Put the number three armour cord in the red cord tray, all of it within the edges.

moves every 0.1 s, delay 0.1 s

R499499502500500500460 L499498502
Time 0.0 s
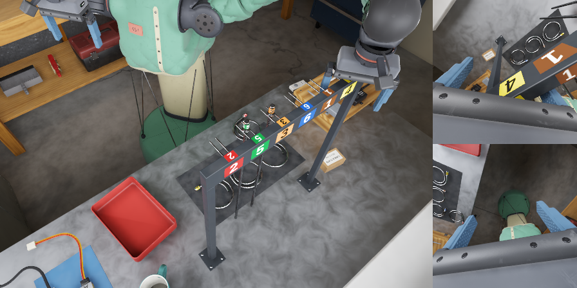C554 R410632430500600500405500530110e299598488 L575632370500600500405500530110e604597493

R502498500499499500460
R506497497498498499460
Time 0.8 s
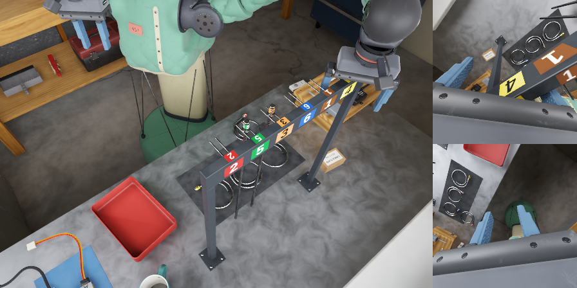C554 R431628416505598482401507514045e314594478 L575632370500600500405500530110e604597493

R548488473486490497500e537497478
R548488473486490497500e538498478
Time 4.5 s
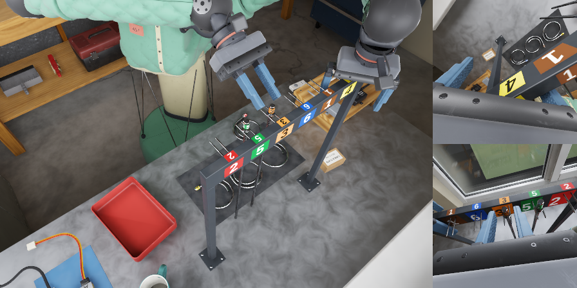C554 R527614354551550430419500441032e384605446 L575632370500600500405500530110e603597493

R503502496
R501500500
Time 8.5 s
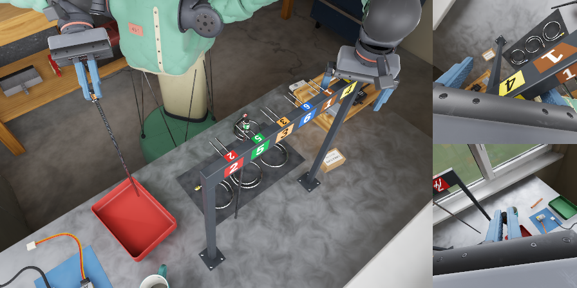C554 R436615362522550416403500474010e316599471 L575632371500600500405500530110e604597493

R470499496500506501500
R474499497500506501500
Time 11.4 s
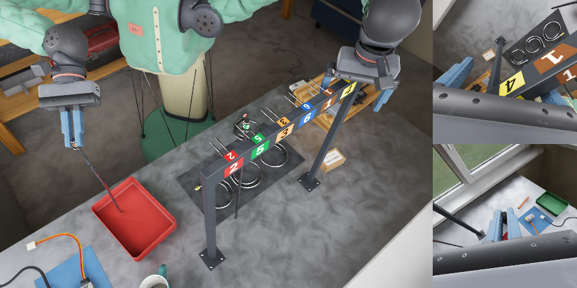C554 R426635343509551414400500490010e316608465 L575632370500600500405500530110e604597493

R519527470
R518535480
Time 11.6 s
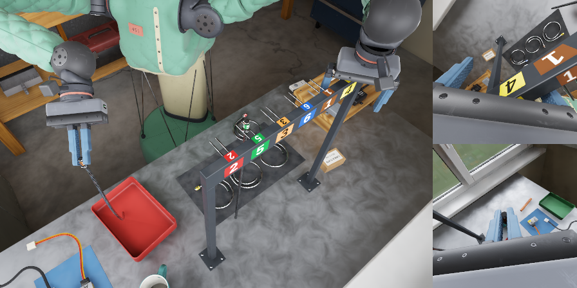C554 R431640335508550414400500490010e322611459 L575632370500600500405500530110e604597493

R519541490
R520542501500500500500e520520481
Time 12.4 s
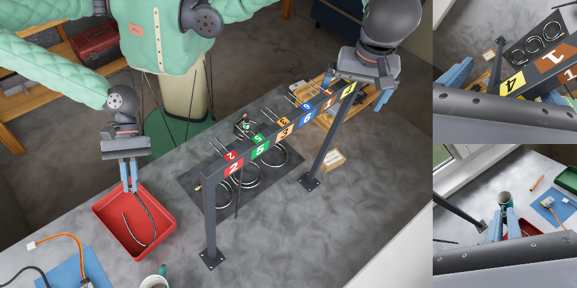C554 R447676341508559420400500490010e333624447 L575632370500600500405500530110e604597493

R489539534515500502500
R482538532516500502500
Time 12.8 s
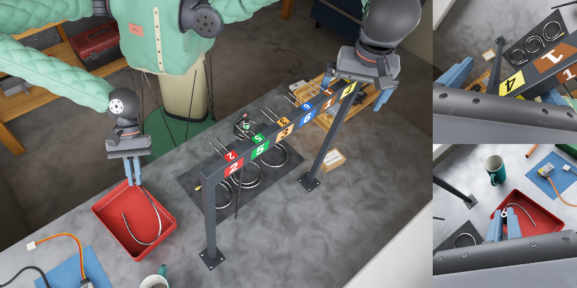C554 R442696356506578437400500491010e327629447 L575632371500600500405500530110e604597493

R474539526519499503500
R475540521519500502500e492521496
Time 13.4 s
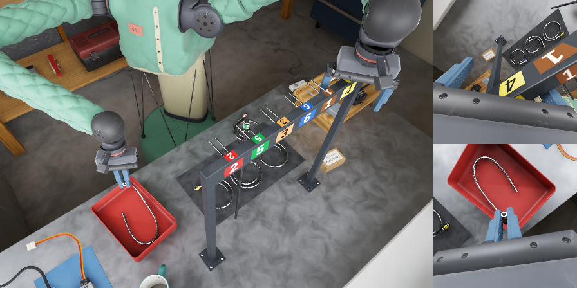C554 R427722366503597475401500490010e320643446 L575632370500600500405500530110e604597493

R483531494520500503500
R486527492519500503500
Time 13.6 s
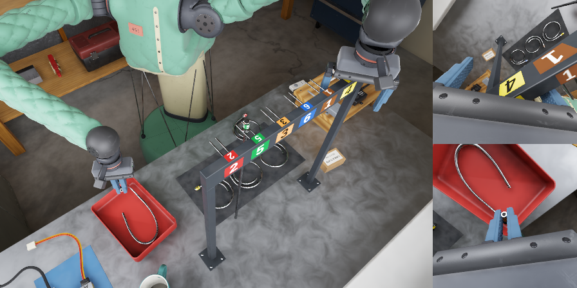C554 R424728366502599487401500490010e320646445 L575632370500600500405500530110e604597493

R488525491518500502500
R491524490519500502500
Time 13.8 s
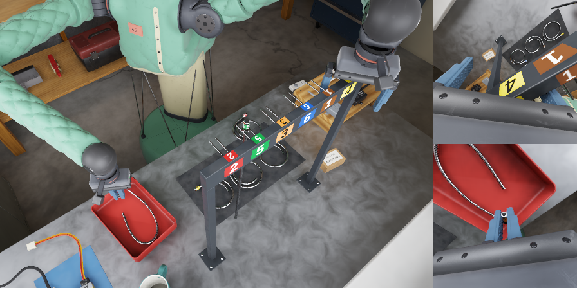C554 R421734364500600500401500490010e323651443 L575632370500600500405500530110e604597493

R492522490518500503500
R495518492516500503500
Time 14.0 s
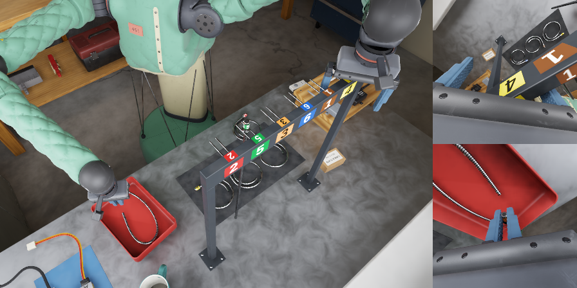C554 R420739361499599515401501490010e327658440 L575632370500600500405500530110e604597493

R496515493514500502500
R497509495509500502500
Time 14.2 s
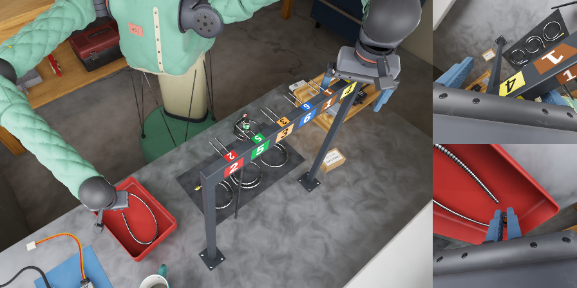C554 R418744359498596529400501490010e335665436 L575632370500600500405500530110e604597493

R497505498505500501500
R498501500502500501500
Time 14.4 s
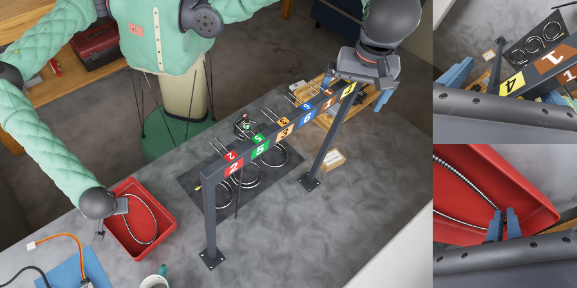C554 R418745358497595533400500490010e337666435 L575632370500600500405500530110e604597493

hold
hold
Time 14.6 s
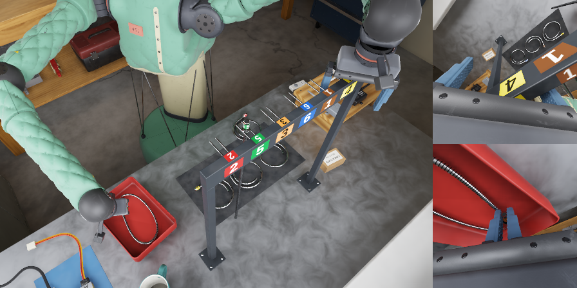C554 R418745358497594534400500490010e338667434 L575632371500600500405500530110e604597494

R499500501500500500500
R499500501500500500521
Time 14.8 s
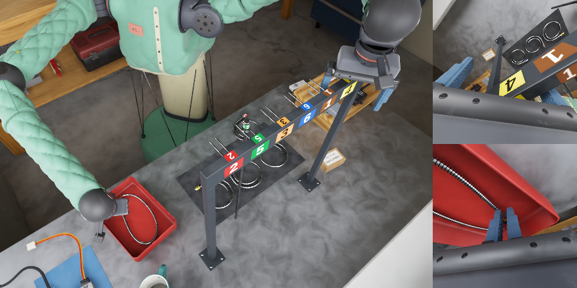C554 R418745358497594534401500490010e339667434 L575632371500600500405500530110e604597493

hold
hold
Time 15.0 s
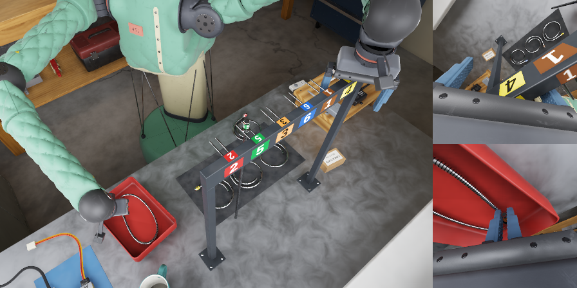C554 R418745358497594534401500490010e339667434 L575632370500600500405500530110e604597493

hold
hold
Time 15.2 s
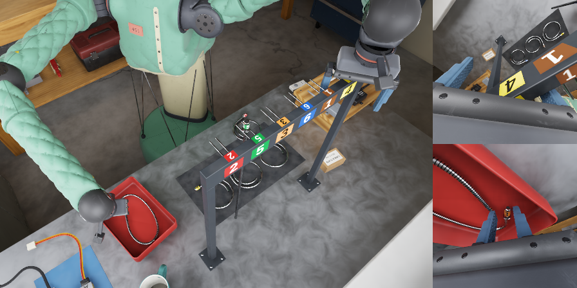C554 R418745358497594534400500490030e338667434 L575632370500600500405500530110e604597493

hold
hold
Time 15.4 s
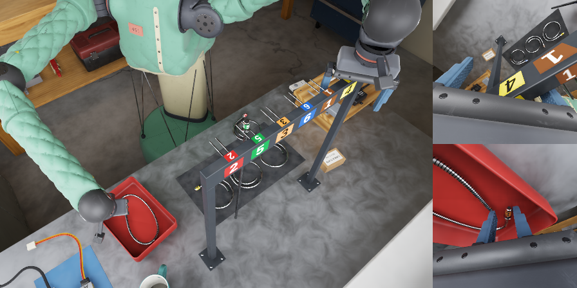C554 R418745358497594534400500490030e339667434 L575632370500600500405500530110e604597493

R500496501
R500491500
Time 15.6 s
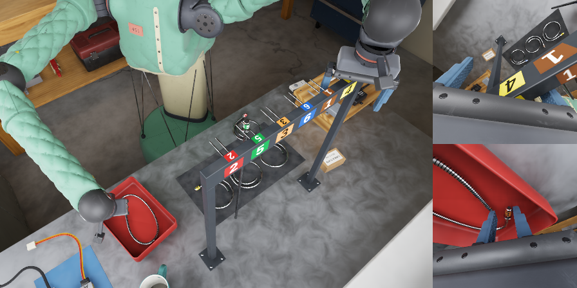C554 R418745358497594534400500490030e339667434 L575632370500600500405500530110e604597493

R500482499e509495498
R500474498e510490498
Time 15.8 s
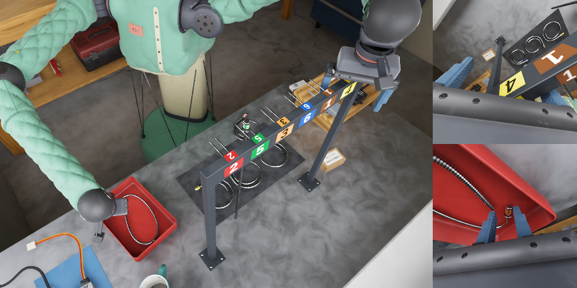C554 R418743357497594534401500490031e339666434 L575632370500600500405500530110e604597493

R500464498e511485498
R500457499500500500540
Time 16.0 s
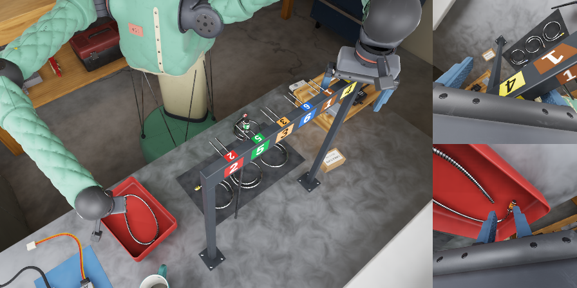C554 R418737357497594534401500490031e339663434 L575632370500600500405500530110e604597493

R499454499500500500540
R499455500500500500540
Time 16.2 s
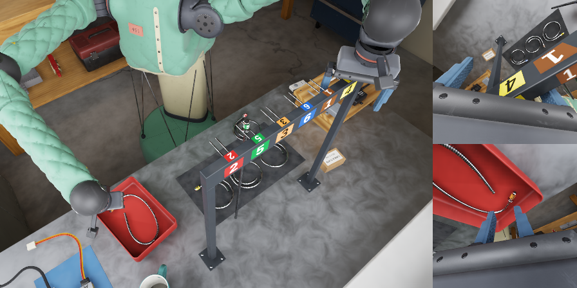C554 R418728356497594534401500490045e339658435 L575632371500600500405500530110e604597494

R499462501500500500524
R499470502
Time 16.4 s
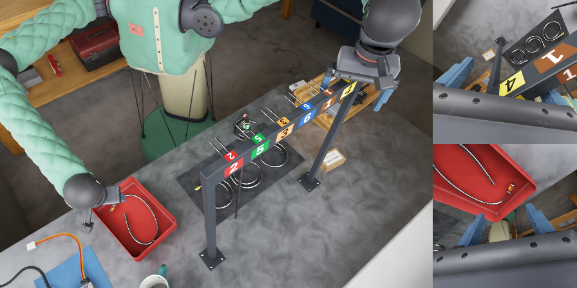C554 R418719356497594534401500490080e339654436 L575632371500600500405500530110e604597493

R499478502
R500487502
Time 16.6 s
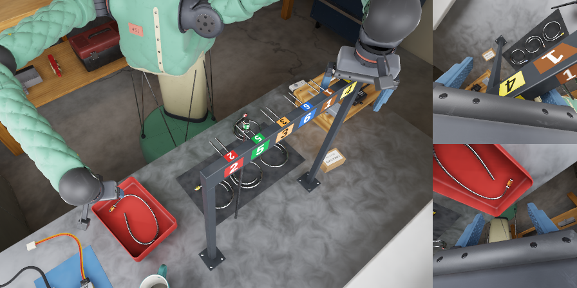C554 R418713356497594534401500490080e339651436 L575632370500600500405500530110e604597493

R500494501
hold
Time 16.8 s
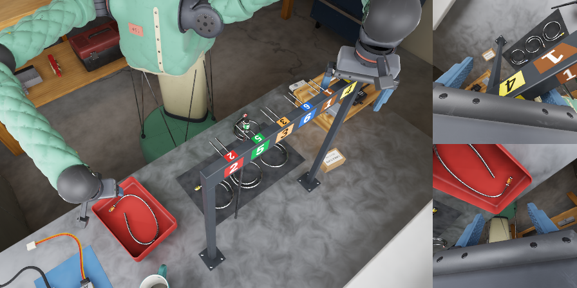C554 R418711356497594534401500490080e339649436 L575632370500600500405500530110e604597493

hold
R499498502
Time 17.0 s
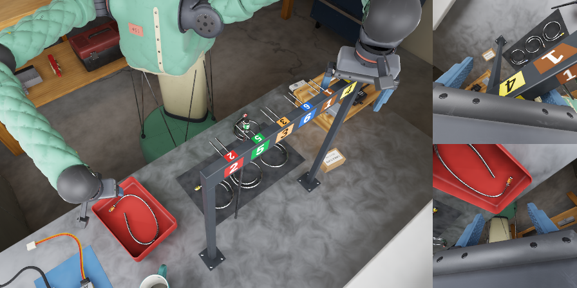C554 R418711356497594534401500490080e339649436 L575632370500600500405500530110e604597493

hold
hold
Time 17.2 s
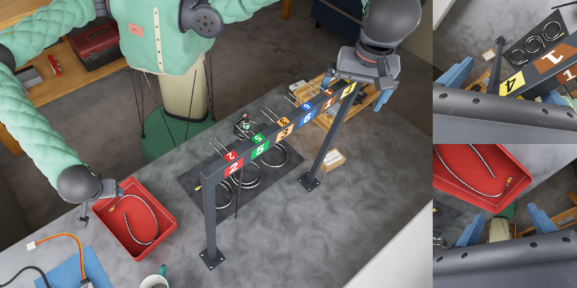C554 R418711356497594534401500490080e339649436 L575632370500600500405500530110e604597493

hold
hold
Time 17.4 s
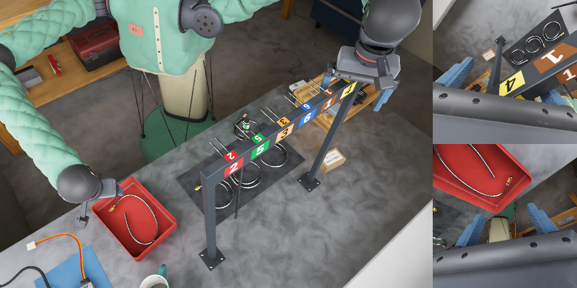C554 R418711356497594534401500490080e339649436 L575632371500600500405500530110e604597493

hold
hold
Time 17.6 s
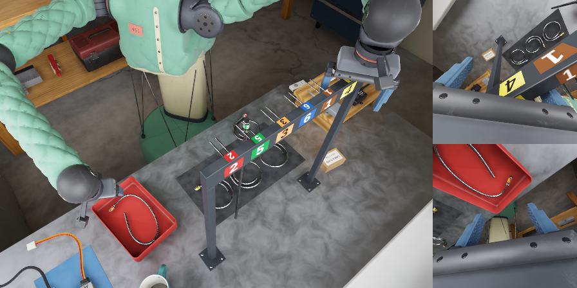C554 R418711356497594534401500490080e339649436 L575632370500600500405500530110e604597493

done
